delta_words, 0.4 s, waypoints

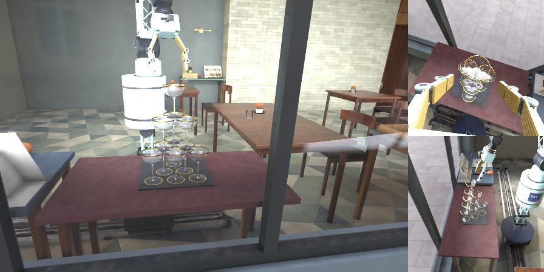R -154 72 1191, 14 92 -37, -93 0 -36, 130. Base. Camera 1340, 1 31 95, 100 -3 0

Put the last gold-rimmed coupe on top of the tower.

R left 16 up 15 away 41 tipaway 1 B500500500
